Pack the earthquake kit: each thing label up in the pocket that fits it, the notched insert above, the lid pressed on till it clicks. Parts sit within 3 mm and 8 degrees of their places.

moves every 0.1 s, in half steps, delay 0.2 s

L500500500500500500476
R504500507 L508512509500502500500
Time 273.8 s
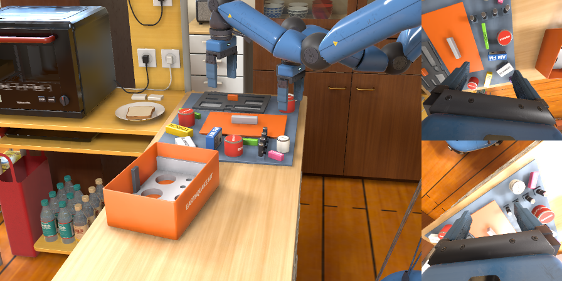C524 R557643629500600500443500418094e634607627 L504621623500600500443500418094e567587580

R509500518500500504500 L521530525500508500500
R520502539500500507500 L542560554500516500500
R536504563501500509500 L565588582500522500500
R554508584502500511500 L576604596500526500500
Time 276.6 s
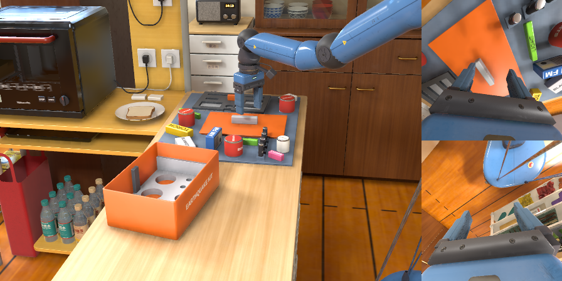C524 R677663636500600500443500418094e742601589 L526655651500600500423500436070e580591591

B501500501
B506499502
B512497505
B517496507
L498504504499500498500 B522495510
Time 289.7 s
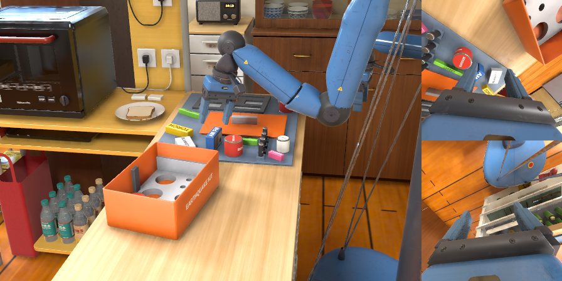C524 R625663674500600500457501409094e697601639 L497641594477597505407479469061e579625573

L574514614508502490500
L576518615507502488500
L576520615504500488500
L574522614501500487500
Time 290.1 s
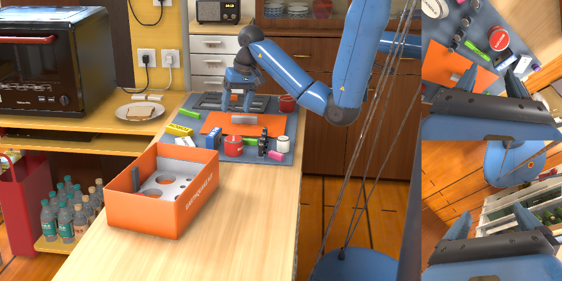C524 R625663674500600500457501409094e697601639 L515643622481597512406485468061e584626576

L574524614499500487500
L576524615496500486500
L576524615494500487500
L576524615494500490500
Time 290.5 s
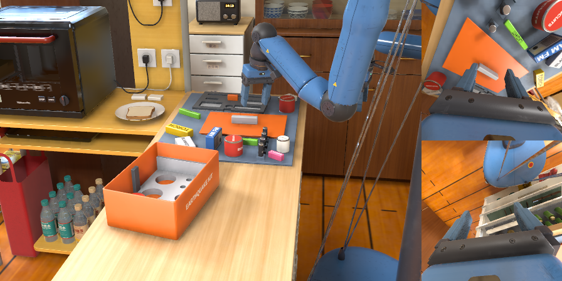C524 R625663674500600501457501409094e697601639 L532648646489599512405494468061e583625583

L576522615492500491500
L575518613493500493500
L571514607494500494500
L562512593495500496500
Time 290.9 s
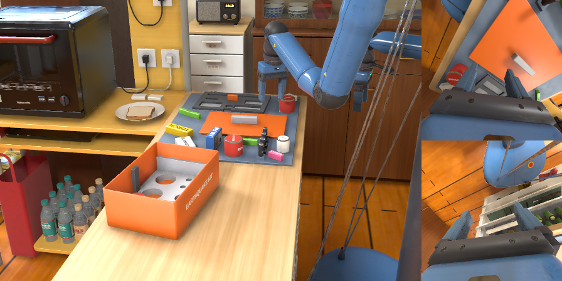C524 R625663674500600501457501409094e697601639 L549653671497600506405499468061e581621598

L546508568496500498500
L528506544496500498500
L513502520
L503500505
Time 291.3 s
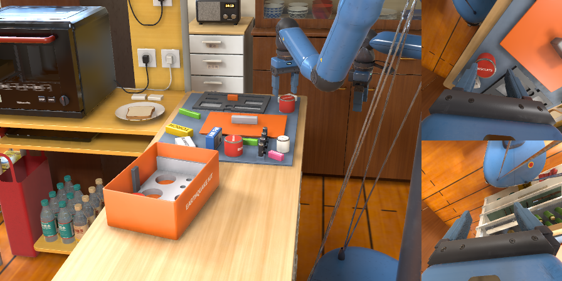C524 R625663674500600500457500409094e697601639 L562655690499600501405500468061e582614614

hold
hold
R500498500
R500490500e500490500 L501490502e500490500
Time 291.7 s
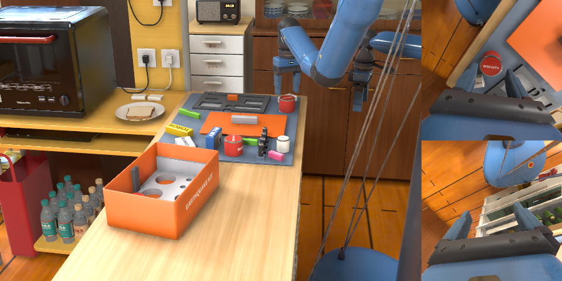C524 R625663674500600500457500409094e697601639 L563656692500600500405500468061e582612616

R500474500e500474500 L501474502e500474500
R500460500e500462500 L500458500e500462500
R500452500e500458500 L499450498e500458500
R502450499e500458500 L500450500e500458500
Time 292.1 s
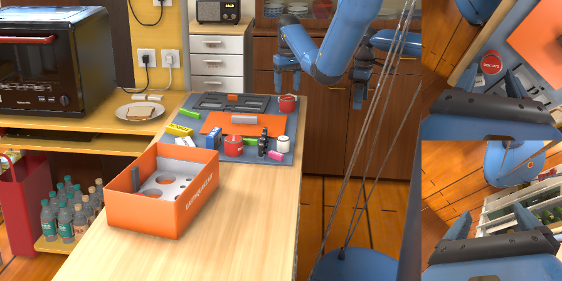C524 R625661674500600500457500409094e697598639 L563654693500600500405500468061e582610616

R502456499e500460500 L500458500e500460500
R500470500e500462500 L500470500e501462497
Re498474501 Le501476497
R500498500
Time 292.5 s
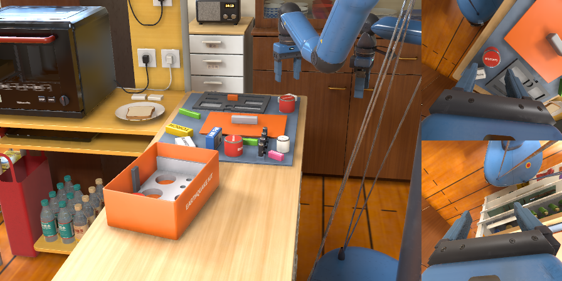C524 R625651674500600500457501409094e697589639 L563643693500600500405500468061e582601617

hold
hold
hold
L502510496500500500509
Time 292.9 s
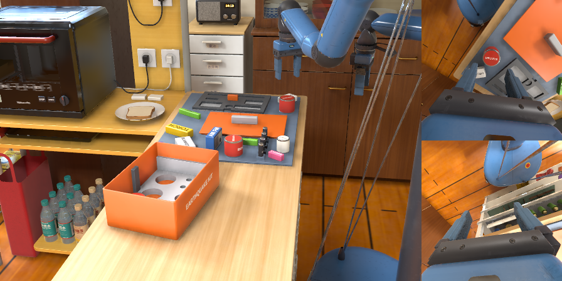C524 R625648674500600500457500409094e697586639 L563641693500600500405500468061e582597616

L504526495
L502548496
L502560499
L500550500
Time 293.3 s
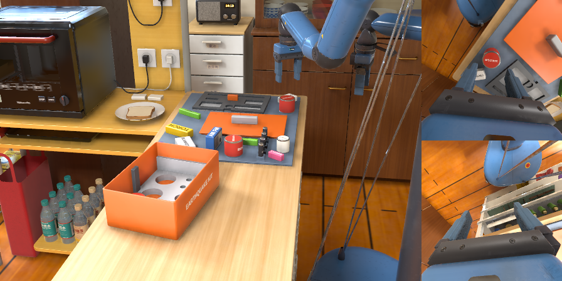C524 R625648674500600500457500409094e697586639 L564645692500600500405500468066e582598615

L500532500
L500516500
hold
hold
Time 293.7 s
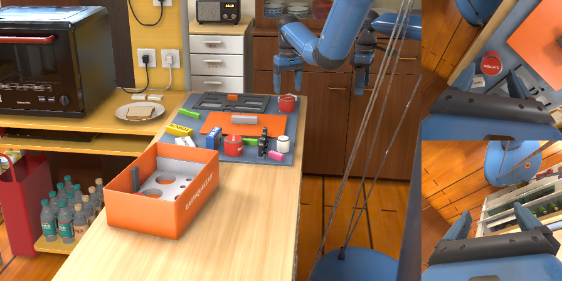C524 R625648674500600500457500409094e697586639 L564655692500600500405500468070e583599614

hold
L499500498
hold
L500500500
hold
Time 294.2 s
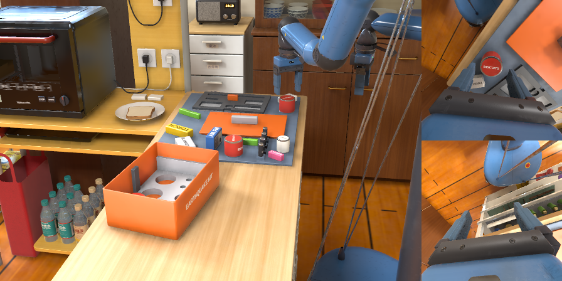C524 R625648674500600500457500409094e697586638 L564655692500600500405500468070e583599614

L500502500
L500512500
L501524502500498500500
L501536502
L500540500
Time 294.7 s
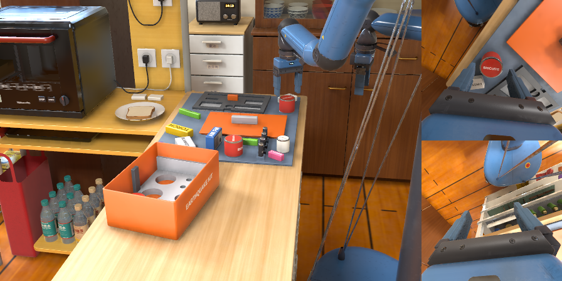C524 R625648674500600500457500409094e697586639 L564656692500600500405500468070e583599614

L500534500
L500522500
L500510500
hold
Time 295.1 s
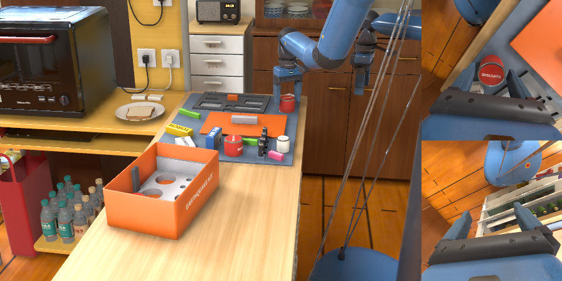C524 R625648674500600500457500409094e697586639 L564664692500600500406500467070e583599615

hold
L500500500501500502475
hold
hold
hold
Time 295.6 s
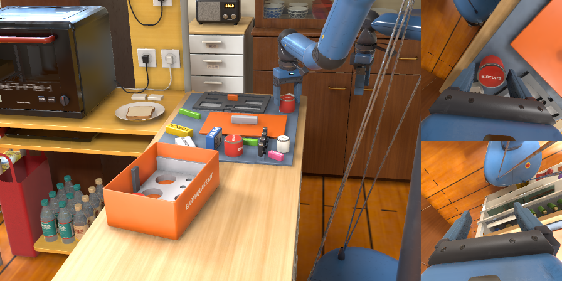C524 R625648674500600500457500409094e697586639 L564666692500600500406500467070e583599615

hold
hold
hold
hold
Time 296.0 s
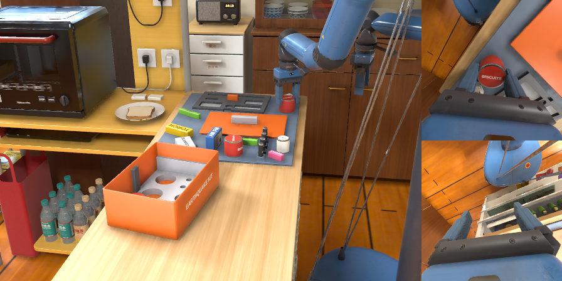C524 R625648674500600500457500409094e697586639 L564666692499600500406500467055e583599615

L499480498
L497456495
L484428479503500501500
L471406459
L450398430504502502500
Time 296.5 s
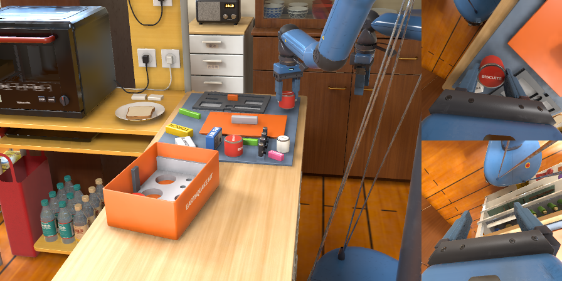C524 R625648674500600500457500409094e697586638 L563659691499600501405500467055e583599614

L433406407507502503500
L423434395507500503500
L420462390506500506500
L419482388504502507500
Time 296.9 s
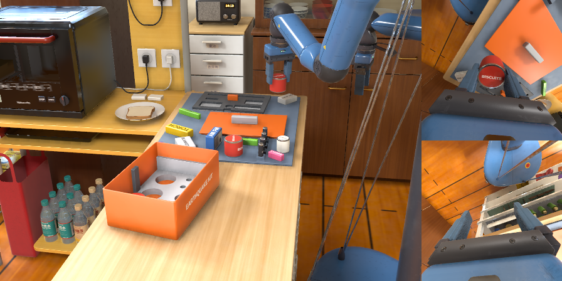C524 R625648674500600500457500409094e697586638 L553640678498600506405500468055e581604603

L419494388503502508500
L418498391500500507500
L418498391498500508500
L418500391497500507500
